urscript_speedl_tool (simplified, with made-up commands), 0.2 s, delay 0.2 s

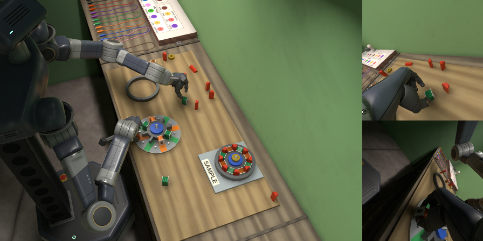R -184 1165 830, 27 96 9, -34 1 94, 11, tips 15 28 124, 16 64 125, 7 45 63, -10 42 56, -22 42 51. L 16 1132 1042, 25 96 -11, -43 0 -90, 16, tips 15 -25 124, 16 -69 125, 6 -43 74, -10 -40 66, -22 -39 60. Base. Camera 2011, 0 79 62, 100 0 0

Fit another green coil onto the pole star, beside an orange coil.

right: speedl(in_tool([-0.017, 0.005, 0.019, -0.04, -0.11, -0.02]), a=5)
right: rq_move(255)
right: set_thumb([0.000, 0.000, 0.000])
right: set_index([0.000, 0.000, 0.000])
right: set_middle([0.000, 0.000, 0.000])
right: set_ring([0.000, 0.000, 0.000])
right: set_little([0.000, 0.000, 0.000])
left: speedl(in_tool([-0.022, 0.003, 0.087, 0.00, 0.00, 0.00]), a=5)
left: rq_move(201)
left: set_thumb([0.000, 0.000, 0.000])
left: set_index([0.000, 0.000, 0.000])
left: set_middle([0.000, 0.000, 0.000])
left: set_ring([0.000, 0.000, 0.000])
left: set_little([0.000, 0.000, 0.000])
set_base([0.000, 0.000, 0.00])
